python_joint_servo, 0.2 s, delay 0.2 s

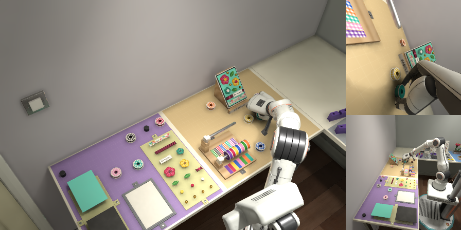R joints 42 22 106 59 25 -135, 604 -407 825, 16 -47 -87, 94 33 0, 23, tips 21 35 176, 22 97 178, 9 61 102, -14 57 91, -30 56 82. Torso joints 384. Base. Camera -205 461 2147, 58 -27 -77, -43 -90 0
arm.servo_j([0.739, 0.386, 1.851, 1.038, 0.443, -2.354])
arm.gripper.move(0.023)
arm.move_thumb(0.021, 0.035, 0.176)
arm.move_index(0.022, 0.097, 0.178)
arm.move_middle(0.009, 0.061, 0.102)
arm.move_ring(-0.014, 0.057, 0.091)
arm.move_little(-0.030, 0.056, 0.082)
torso.move(0.384)
base.move(0.000, 0.000, 0.000)

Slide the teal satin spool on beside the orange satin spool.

arm.servo_j([0.781, 0.388, 1.734, 0.691, 0.687, -2.024])
arm.gripper.move(0.008)
arm.move_thumb(0.022, 0.045, 0.175)
arm.move_index(0.022, 0.088, 0.176)
arm.move_middle(0.009, 0.061, 0.095)
arm.move_ring(-0.014, 0.057, 0.085)
arm.move_little(-0.029, 0.057, 0.077)
